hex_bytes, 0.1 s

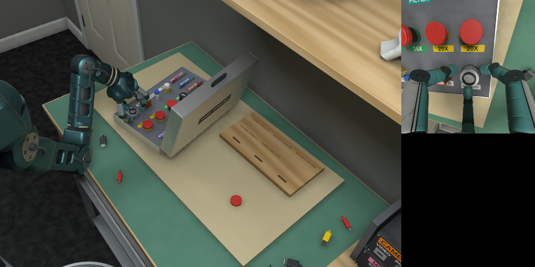R -208 972 965, 20 98 5, -94 21 -28, 45, tips 0 -31 152, 27 16 153, -27 15 152. Base. Camera 1900, 1 75 67, 100 -1 0

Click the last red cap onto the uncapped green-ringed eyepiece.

8007F37C2800800800B19800800800800800800800800800800800800
